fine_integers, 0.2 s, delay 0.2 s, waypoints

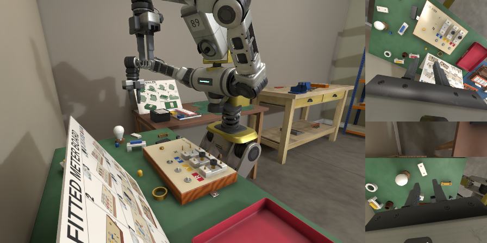R 380 -279 1001, 0 0 -100, -97 -24 0, 32. L 418 85 1219, 0 1 -100, -29 96 1, 38. Base. Camera 621 705 1183, -46 -84 -29, -87 49 -2
37988,-27938,100133,24664,-19368,13,3224,41760,8456,121918,-4584,31042,132,3808,0,0,0

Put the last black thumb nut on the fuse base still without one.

37908,-28000,100127,24663,-19368,16,3223,36398,4001,114328,-755,31412,141,3812,2,5,1
